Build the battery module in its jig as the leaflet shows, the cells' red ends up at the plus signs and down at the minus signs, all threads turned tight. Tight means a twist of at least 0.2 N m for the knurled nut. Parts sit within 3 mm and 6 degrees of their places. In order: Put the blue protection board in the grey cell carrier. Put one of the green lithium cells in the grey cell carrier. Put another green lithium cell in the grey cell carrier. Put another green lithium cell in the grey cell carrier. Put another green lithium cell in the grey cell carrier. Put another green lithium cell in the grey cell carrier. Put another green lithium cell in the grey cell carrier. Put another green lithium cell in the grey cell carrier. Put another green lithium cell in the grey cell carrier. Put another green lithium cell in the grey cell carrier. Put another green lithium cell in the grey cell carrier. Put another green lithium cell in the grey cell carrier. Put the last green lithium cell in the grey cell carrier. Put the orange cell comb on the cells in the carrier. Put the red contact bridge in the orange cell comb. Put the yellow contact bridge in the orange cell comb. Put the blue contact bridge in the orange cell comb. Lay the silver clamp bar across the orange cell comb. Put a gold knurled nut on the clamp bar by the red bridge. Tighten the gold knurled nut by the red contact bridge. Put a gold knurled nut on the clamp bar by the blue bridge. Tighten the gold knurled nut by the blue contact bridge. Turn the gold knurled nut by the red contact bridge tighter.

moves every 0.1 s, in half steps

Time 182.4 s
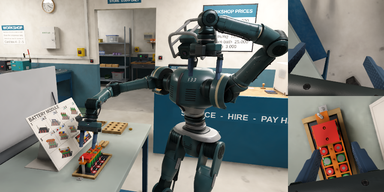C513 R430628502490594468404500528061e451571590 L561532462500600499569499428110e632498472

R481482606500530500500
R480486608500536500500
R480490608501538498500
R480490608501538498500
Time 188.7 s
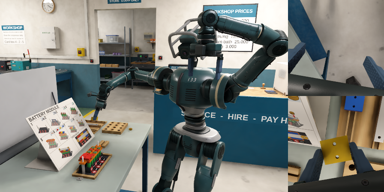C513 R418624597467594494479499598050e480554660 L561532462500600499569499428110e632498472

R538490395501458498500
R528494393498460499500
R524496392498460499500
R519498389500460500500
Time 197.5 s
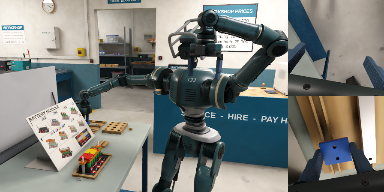C513 R400640615500600502517498598050e463564642 L561532462500600499569499428110e631499472

R596458494499488497500
R589456474499476497500
R579456455500468500500
R563462432500460500500
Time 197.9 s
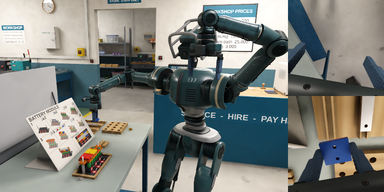C513 R418631608499600501499498600050e473557654 L561532462500600499569499428110e631499472

R550468414501456498500
R537474403501456498500
R530478400499456497500
R524480398498456499500
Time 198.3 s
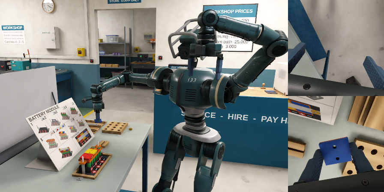C513 R425626587501600501466499594050e468559649 L561532462500600499569499428110e631499472

R520480398500456500500
R519482396500456500500e455514433
R517484395500456500500e457510428
R516484397500458500500
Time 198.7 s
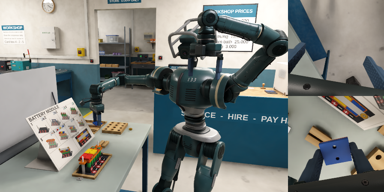C513 R429622565500600502437499578050e459563635 L561532462500600499569499428110e632498472

R516484397498456499500
R516484397498456499500
R515486399500458500500
R516486397500458500500
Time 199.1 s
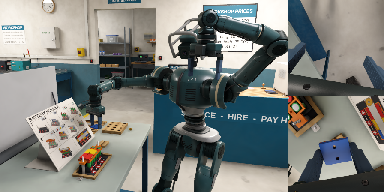C513 R432619542501600501416500554050e452565617 L561532462500600499569499428110e632498472

R517488395500456500500
R516500397500458500500
R515514399499462502500
R511538414499472502500
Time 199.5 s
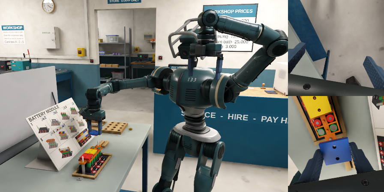C513 R436620520500600502404500527050e450567595 L561532462500600499569499428110e632498472

R509558433498482499500
R506560462498492499500
R502548484
R500526496
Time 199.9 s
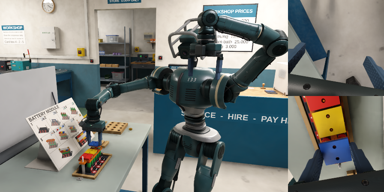C513 R437632513500600501402500521050e452572586 L561532462500600499569499428110e632498472

R500508500500500500500
hold
hold
R499510502
R499518502
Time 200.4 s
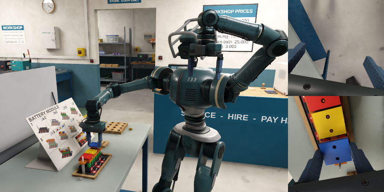C513 R437633513500600501402500521050e452572585 L561532462500600499569499428110e632498472

R502522501500498500500
R500516500
R500510500
hold
